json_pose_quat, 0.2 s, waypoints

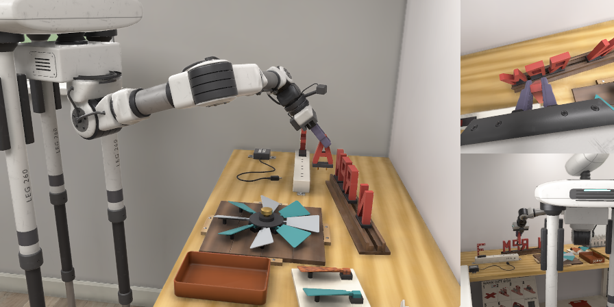R 702 421 172, 59 25 -77, 39 -92 0, 18. Base. Camera 1094 -793 535, -48 82 -31, 86 51 1
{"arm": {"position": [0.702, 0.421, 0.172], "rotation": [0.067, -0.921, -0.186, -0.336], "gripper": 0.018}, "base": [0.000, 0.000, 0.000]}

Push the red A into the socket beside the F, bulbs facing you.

{"arm": {"position": [0.677, 0.458, 0.172], "rotation": [0.116, -0.883, -0.322, -0.322], "gripper": 0.000}}
